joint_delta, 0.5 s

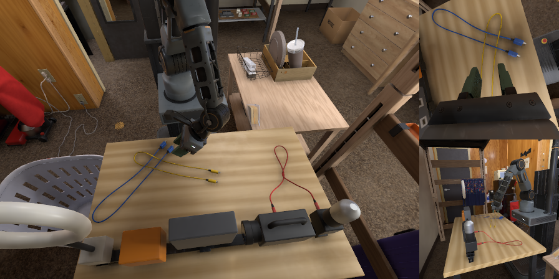R joints -14 21 125 -45 59 -32, 399 -33 118, -7 -64 -76, -98 18 -6, 35. Torso joints 419. Base. Camera 785 2 667, -59 11 -80, 18 98 0

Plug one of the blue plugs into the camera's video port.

R611498530646572595500 B500500500
